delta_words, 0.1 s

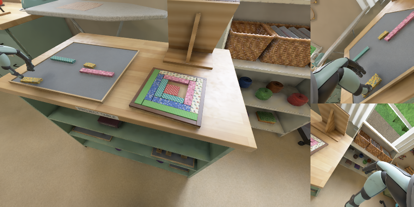R 334 104 79, -10 99 -1, 56 7 82, 81, tips 13 -10 103, 18 89 104, 3 90 105. L -473 255 361, 0 100 0, -11 0 -99, 31, tips 12 -17 105, 18 -60 106, 3 -61 106. Base. Camera 1089, 0 77 64, 100 0 0

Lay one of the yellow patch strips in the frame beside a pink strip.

R right 0 L left 12 down 5 away 2 tipaway 0 open 1t500501500i500500500m500500500 B500500500
